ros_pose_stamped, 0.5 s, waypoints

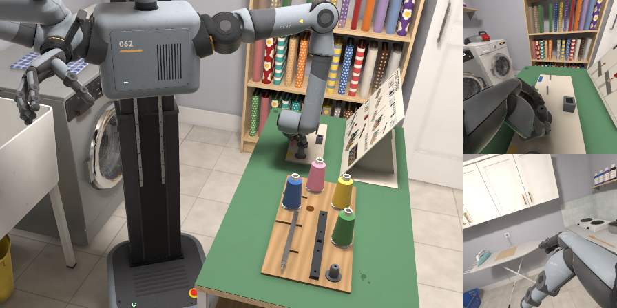R 493 -223 491, 75 37 -55, 52 -85 14, 96, tips 17 -13 122, 29 106 123, 6 107 125, -18 107 121. L 27 551 33, -3 53 -84, 100 1 -3, 36, tips 17 -21 123, 26 -72 125, 6 -75 124, -13 -40 64. Base. Camera 1367 -146 916, -80 25 -54, 27 96 4
right_pose: {position: {x: 0.4934, y: -0.2235, z: 0.4915}, orientation: {x: -0.837, y: -0.269, z: -0.471, w: 0.069}}
right_gripper: {position: 0.0960}
right_thumb: {thumb_x: 0.0168, thumb_y: -0.0127, thumb_z: 0.1219}
right_index: {index_x: 0.0291, index_y: 0.1060, index_z: 0.1235}
right_middle: {middle_x: 0.0056, middle_y: 0.1070, middle_z: 0.1246}
right_ring: {ring_x: -0.0180, ring_y: 0.1068, ring_z: 0.1211}
left_pose: {position: {x: 0.0269, y: 0.5513, z: 0.0330}, orientation: {x: -0.678, y: -0.680, z: -0.186, w: 0.208}}
left_gripper: {position: 0.0361}
left_thumb: {thumb_x: 0.0172, thumb_y: -0.0207, thumb_z: 0.1232}
left_index: {index_x: 0.0258, index_y: -0.0719, index_z: 0.1245}
left_middle: {middle_x: 0.0056, middle_y: -0.0747, middle_z: 0.1244}
left_ring: {ring_x: -0.0131, ring_y: -0.0397, ring_z: 0.0640}
base: {forward: 0.0000, left: 0.0000, turn_left: 0.000}

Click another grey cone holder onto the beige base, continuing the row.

right_pose: {position: {x: 0.4937, y: -0.2237, z: 0.4911}, orientation: {x: -0.837, y: -0.269, z: -0.471, w: 0.070}}
left_pose: {position: {x: 0.0407, y: 0.5496, z: 0.0644}, orientation: {x: -0.688, y: -0.670, z: -0.189, w: 0.206}}
left_gripper: {position: 0.0386}
left_thumb: {thumb_x: 0.0171, thumb_y: -0.0194, thumb_z: 0.1232}
left_index: {index_x: 0.0258, index_y: -0.0749, index_z: 0.1245}
left_ring: {ring_x: -0.0133, ring_y: -0.0400, ring_z: 0.0656}
base: {forward: -0.0001, left: 0.0000, turn_left: 0.000}
